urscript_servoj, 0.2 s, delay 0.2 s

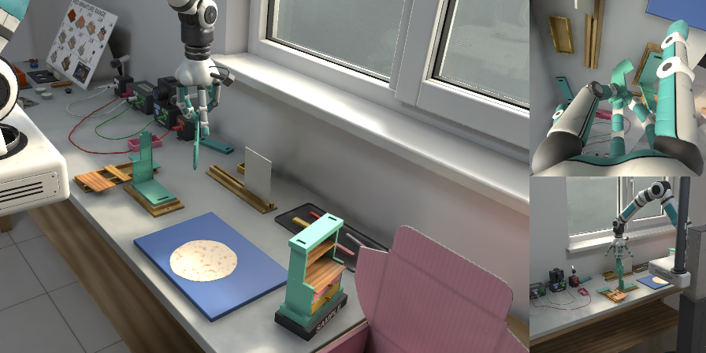R joints -18 29 104 0 47 -124, 566 164 974, 1 0 -100, -78 62 0, 4, tips 0 -8 146, 97 -31 142, 7 9 146, -6 9 147, -95 -31 143. Torso joints 714. Base. Camera -51 -873 1461, 56 68 -47, 80 -60 7
servoj([-0.3105, 0.5020, 1.8135, 0.0034, 0.8155, -2.1636])
rq_move(248)
set_thumb([0.000, -0.008, 0.146])
set_index([0.097, -0.031, 0.142])
set_middle([0.007, 0.009, 0.146])
set_ring([-0.006, 0.009, 0.147])
set_little([-0.095, -0.031, 0.143])
set_torso([0.714])
set_base([0.000, 0.000, 0.0000])

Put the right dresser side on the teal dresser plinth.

servoj([-0.2940, 0.3343, 2.1208, 0.0100, 0.6863, -1.5124])
rq_move(255)
set_thumb([0.000, 0.003, 0.140])
set_index([0.100, -0.032, 0.140])
set_middle([0.001, 0.001, 0.141])
set_ring([-0.001, 0.002, 0.141])
set_little([-0.091, -0.029, 0.144])
